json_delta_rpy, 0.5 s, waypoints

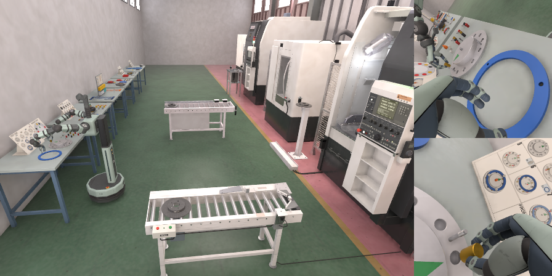R 629 -44 915, 0 0 -100, 82 57 0, 12, tips 13 27 104, 21 52 106, 5 50 105, -8 36 47. L 503 406 968, -1 -1 -100, 0 100 -1, 41, tips 13 -12 104, 20 -66 105, 5 -67 105, -8 -34 56. Base. Camera -1120 3157 2307, -12 -91 -41, -99 12 1

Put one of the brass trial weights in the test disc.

{"right": {"position": {"x": 1.0, "y": 0.8, "z": -13.8}, "grip": 0.00, "thumb": {"thumb_x": 2.9, "thumb_y": 18.3, "thumb_z": -6.8}, "index": {"index_x": -2.6, "index_y": -11.9, "index_z": -3.9}, "middle": {"middle_x": 0.0, "middle_y": -7.0, "middle_z": -3.1}, "ring": {"ring_x": 0.0, "ring_y": 0.0, "ring_z": -0.1}}, "left": {"position": {"x": 0.1, "y": 0.2, "z": -0.2}, "grip": 0.52, "thumb": {"thumb_x": 0.1, "thumb_y": 0.5, "thumb_z": -0.2}, "index": {"index_x": 0.0, "index_y": -0.1, "index_z": 0.0}, "middle": {"middle_x": 0.0, "middle_y": 0.1, "middle_z": 0.0}, "ring": {"ring_x": 0.0, "ring_y": -0.3, "ring_z": -0.3}}, "base": {"forward": -0.1, "left": -0.1, "turn_left": 0.0}}
